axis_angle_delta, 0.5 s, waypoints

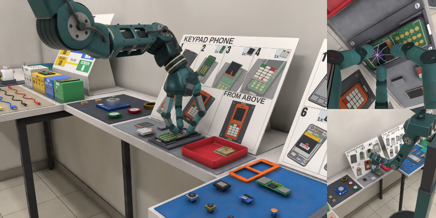R 467 -128 33, 0 0 -100, -18 98 0, 33, tips 0 -23 152, 22 12 151, -23 13 152. Base. Camera -263 -535 310, 81 52 -26, 53 -85 -2

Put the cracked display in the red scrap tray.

position: -0.2 0.1 1.7; rotation: 0.92 0.19 -0.34 0.1; gripper: 1.7; thumb: 0.0 0.8 -0.3; index: -0.5 -0.3 -0.2; middle: 1.0 -0.6 -0.4
base: 0.0 0.0 0.0
